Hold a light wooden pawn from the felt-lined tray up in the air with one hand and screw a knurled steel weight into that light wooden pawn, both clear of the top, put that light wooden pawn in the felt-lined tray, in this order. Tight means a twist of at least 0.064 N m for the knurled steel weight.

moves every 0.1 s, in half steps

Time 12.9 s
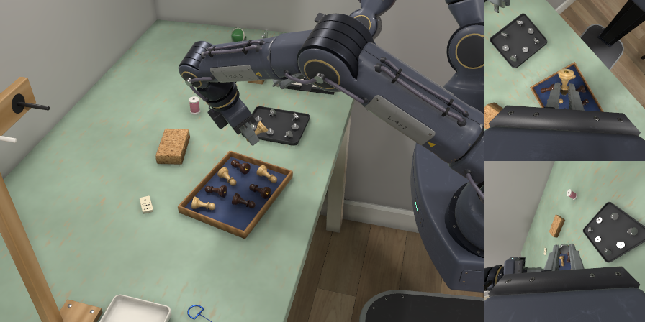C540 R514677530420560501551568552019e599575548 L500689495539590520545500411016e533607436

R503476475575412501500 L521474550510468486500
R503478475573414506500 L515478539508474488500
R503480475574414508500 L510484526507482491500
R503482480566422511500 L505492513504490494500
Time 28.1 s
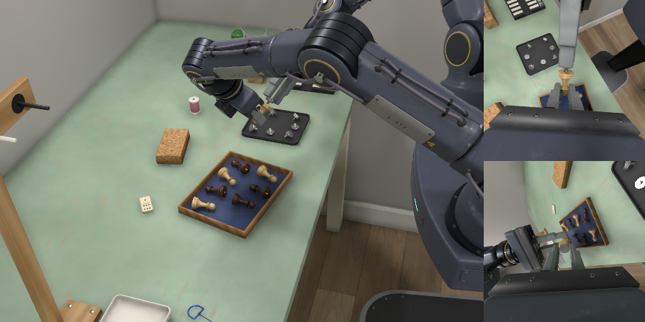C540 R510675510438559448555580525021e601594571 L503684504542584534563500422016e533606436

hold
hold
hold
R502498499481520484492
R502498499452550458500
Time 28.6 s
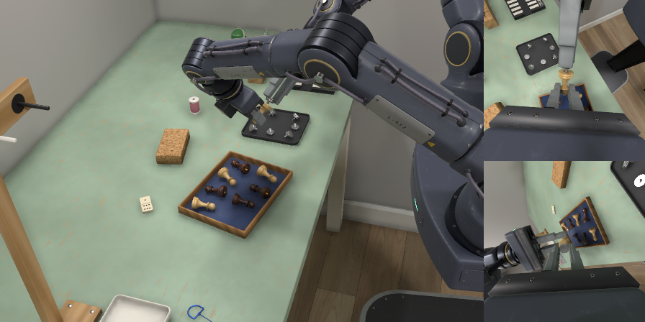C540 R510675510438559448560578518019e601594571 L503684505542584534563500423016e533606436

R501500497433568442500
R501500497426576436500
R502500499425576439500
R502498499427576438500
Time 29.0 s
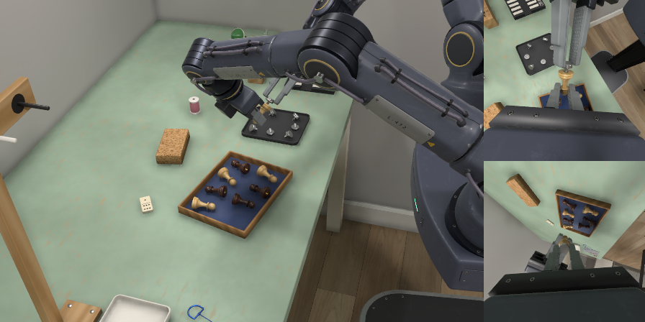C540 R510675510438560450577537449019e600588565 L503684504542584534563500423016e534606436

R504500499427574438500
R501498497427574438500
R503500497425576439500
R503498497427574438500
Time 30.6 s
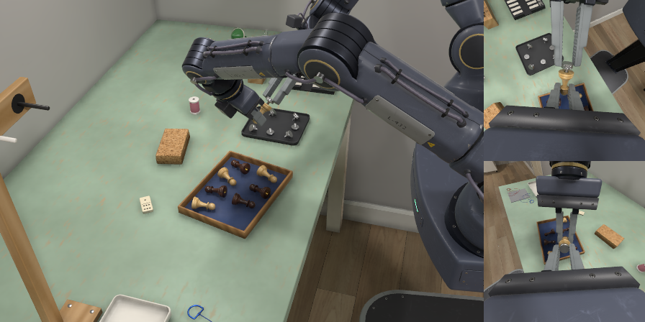C540 R510675510441561447433501574019e591577546 L503684504542584534563500423016e534607436

R501498497425574439500
R501498497425576437500
R501498497425574439500
R501498497425574439500
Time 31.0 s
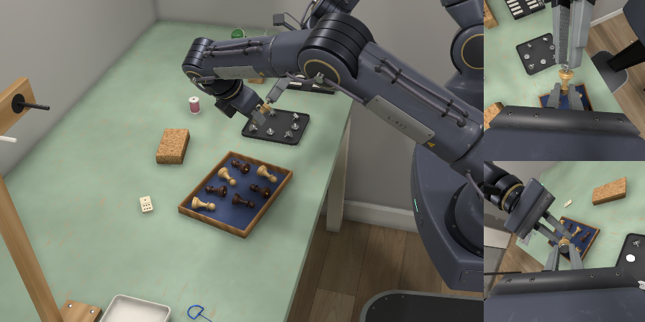C540 R510675510440560447493562578019e590576544 L503684504542584534563500423016e534607436

R501498497425576437500
R501498497425574437510
R501498497443558451500
R502498499472528477500
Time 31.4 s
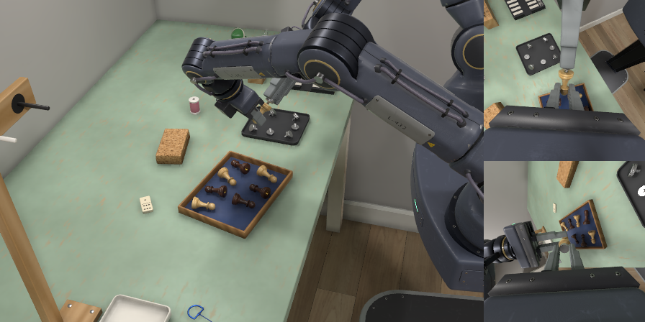C540 R510675509439559448553580528019e590575543 L503684504542584534563500422016e534607436

hold
hold
R501500497
hold
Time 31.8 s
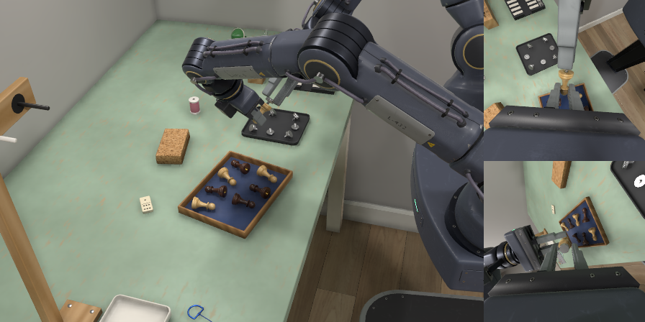C540 R510675510439559448556579524029e590575543 L503684505542584534563500422016e534607436

hold
R501498497506496504500
R501498497532470527500
R501498497559442548500
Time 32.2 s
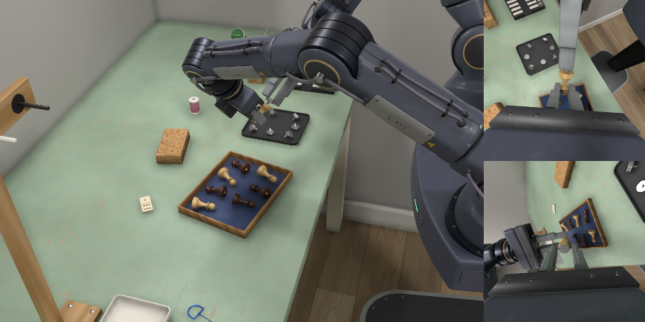C540 R509675509439559448548581535029e590576543 L503684504542584534563500422016e534607436

R502498499572426560500
R503498497573424562500
R503498497575424563500
R503498497575426563500
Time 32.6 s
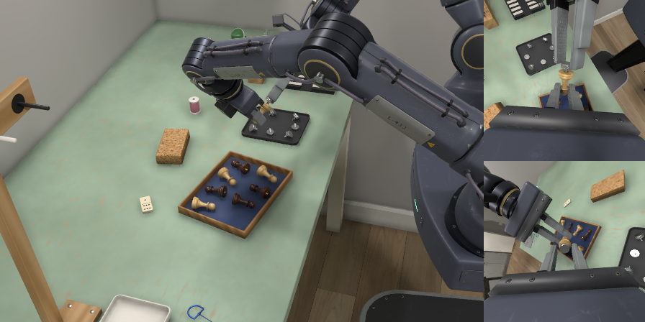C540 R510675510440560446482555581029e590576544 L503684504542584534563500422016e534607436

R501498497576424565500
R502500499575426563500
R502500499578424564500e505506513
R503500497575424563500
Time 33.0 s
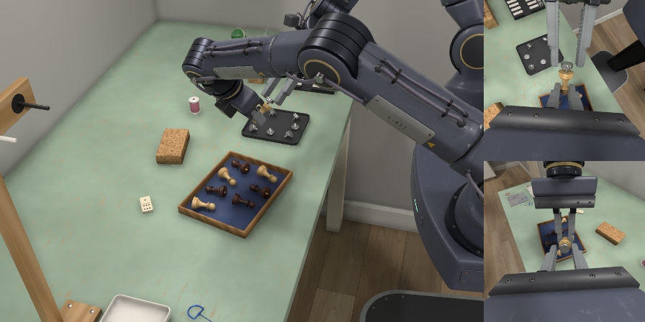C540 R510675509441561447427488567029e591577546 L503684504542584534563500422016e534607436

R502500499575424563500
R502500499575424563500
R502498499575424563500
R503498497575424563500
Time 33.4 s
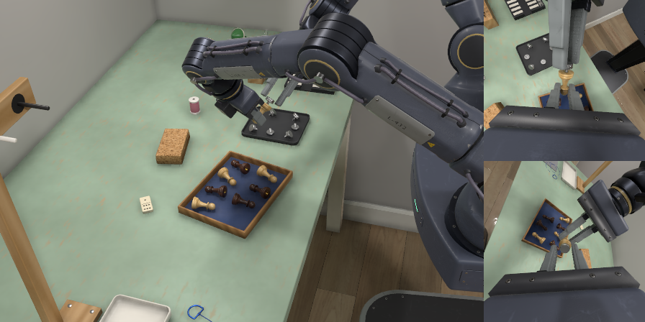C540 R510675510442562448427432501029e593577548 L503684504542584534563500422016e534607436

R501498497575426563500
R501498497575426563500e509510522
R502498499575426561500
R502500499575424563500
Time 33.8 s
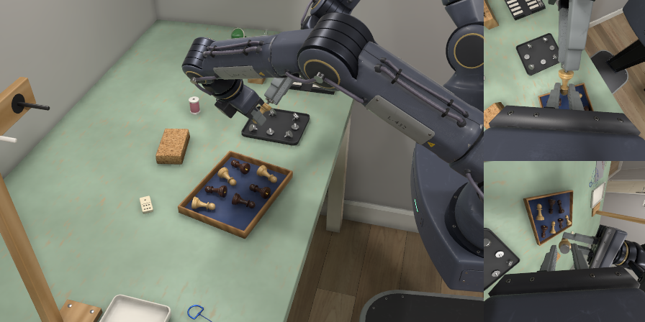C540 R510675510441563450480428433029e595579552 L503684504542584534563500422016e534606436

R501498497575424563500
R501498497575424561500
R501498497575424563500e512524536
R501498497576422565500
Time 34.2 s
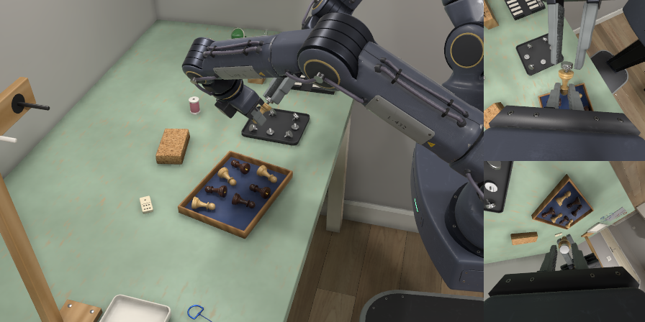C540 R510675510439562451548479415029e597582557 L503684504542584534563500422016e534607436

R502498499576424565500
R501498497575424563500
R501498497575424563500
R501498497573426562500
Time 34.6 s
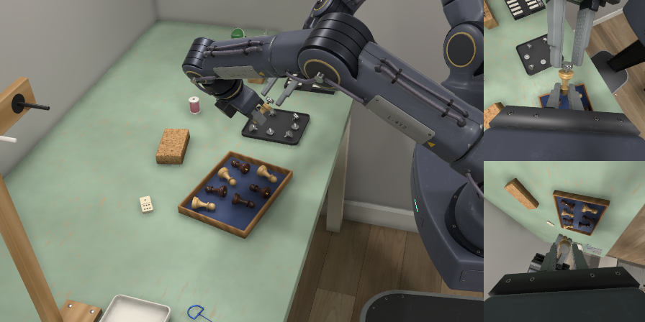C540 R509675510438560450578547460029e599589565 L503684505542584534563500422016e534607436

R503498497572426560500
R501498497569432557492
R501498497545454539500
R501498497518482514500
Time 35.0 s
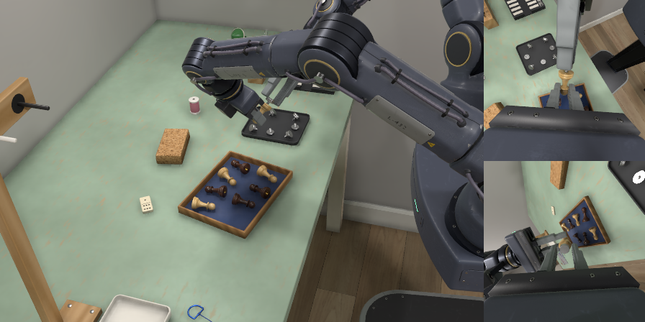C540 R509675510438559448556579523029e601594571 L503684505542584534563500422016e534607436

R503498497
R503498497500500500492
hold
R501498497497502499500
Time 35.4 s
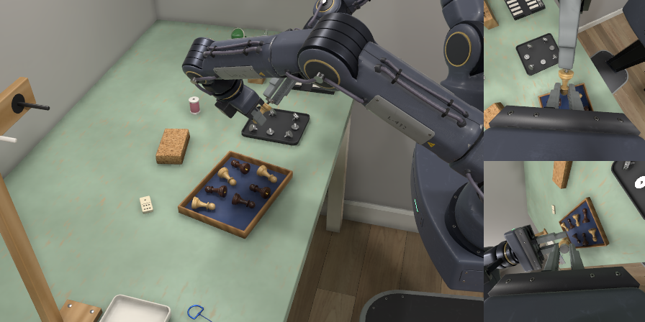C540 R509675510438559448555580525019e601594571 L503684505542584534563500422016e534607436

R501498497475524480500
R501498497447554456492
R502500499430572441500
R502500499427574438500
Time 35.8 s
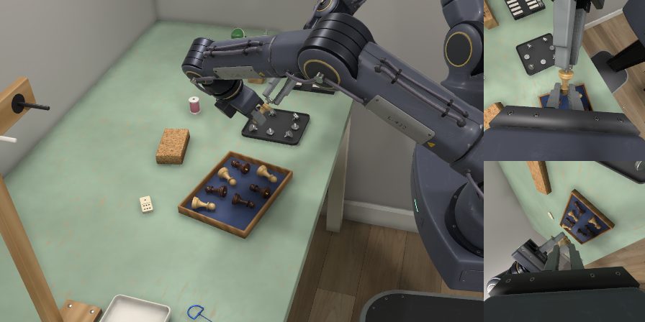C540 R509675510438560449576562480019e600591568 L503684504542584534563500423016e533607436

R502500499425576437500
R502498499426576436500
R503500497426576436500
R503498497425576439500
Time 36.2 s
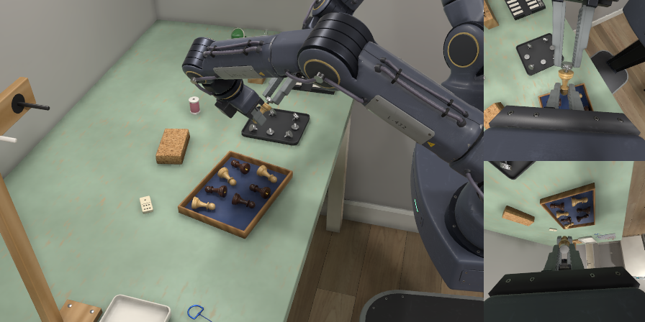C540 R509675510439562450562499422019e598584560 L503684505542584534563500423016e534607436

R502500499425576439500
R502500499425576437500
R501498497427574438500
R503498497427574438500
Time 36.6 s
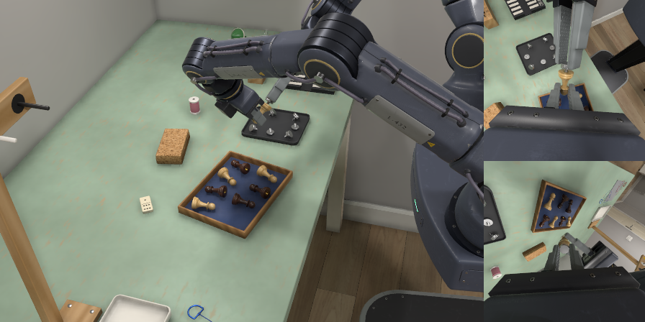C540 R510675510440563450501438422019e595580553 L503684505542584534563500423016e534607436

R503498497427576438500
R503500497425576437500
R503500497427574438500
R501500497425576437500
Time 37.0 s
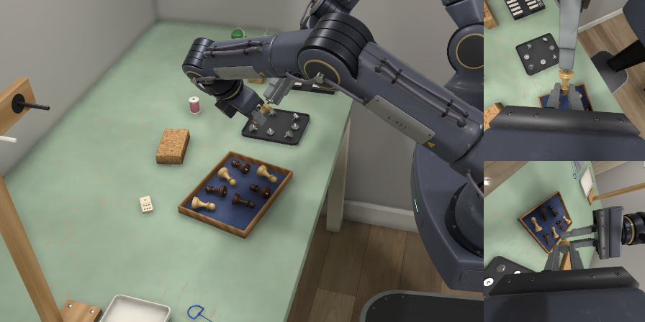C540 R510675510441563449438425479019e593578549 L503684505542584534563500422016e534607436

R503498497426574436500
R503500497424576435500
R503500497425576437500
R503500497424576435500
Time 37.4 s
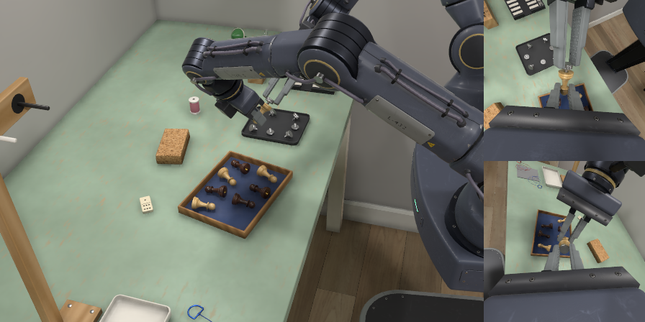C540 R509675510441561447421468552019e591577546 L503684504542584534563500422016e534607436

R503498497424576435500e494500496
R503498497425574437500
R501498497425574437500
R501498497425574437500
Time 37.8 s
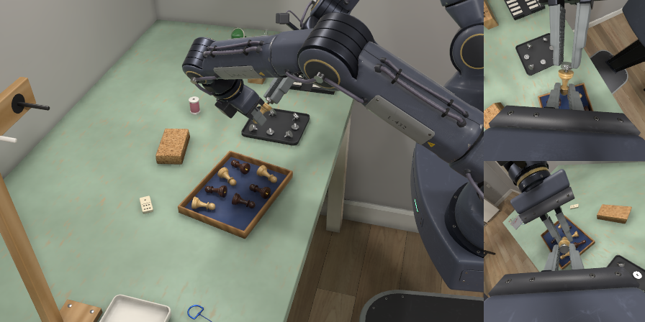C540 R509675510440560447463538585019e590576545 L503684504542584534563500422016e534606436

R501498497425574439500
R503498497425576437500
R501498497425576437500
R501498497426574440510
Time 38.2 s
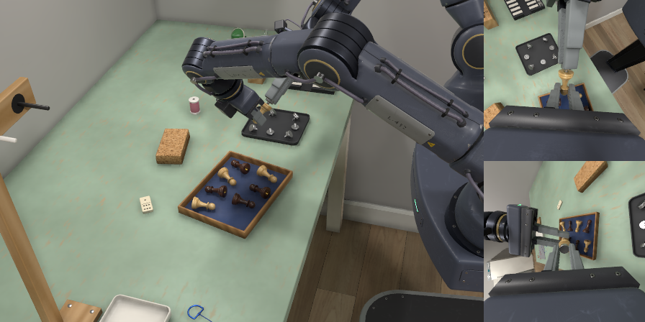C540 R509675510439560448532579553019e590576543 L503684504542584534563500422016e534607436

R501498497448552458500
R501498497478522481500
hold
R502498499500500500500
